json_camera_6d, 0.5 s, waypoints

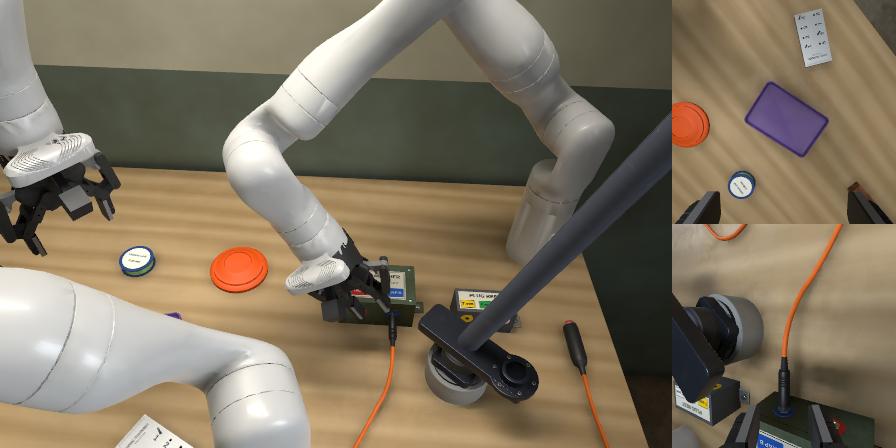R 51 123 834, 49 64 59, -87 31 39, 36. L -344 5 699, -1 70 71, -71 50 -50, 85. Camera 794, 1 -70 -71
{"right": {"position": [0.051, 0.123, 0.834], "rotation": [-0.067, 0.705, -0.706, -0.870, 0.305, 0.388], "gripper": 0.036}, "left": {"position": [-0.344, 0.005, 0.699], "rotation": [0.707, 0.507, -0.493, -0.707, 0.501, -0.499], "gripper": 0.085}}

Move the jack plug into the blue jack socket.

{"right": {"position": [0.038, 0.111, 0.814], "rotation": [-0.067, 0.707, -0.704, -0.867, 0.308, 0.392], "gripper": 0.036}, "left": {"position": [-0.344, 0.005, 0.699], "rotation": [0.707, 0.507, -0.494, -0.708, 0.501, -0.498], "gripper": 0.085}}
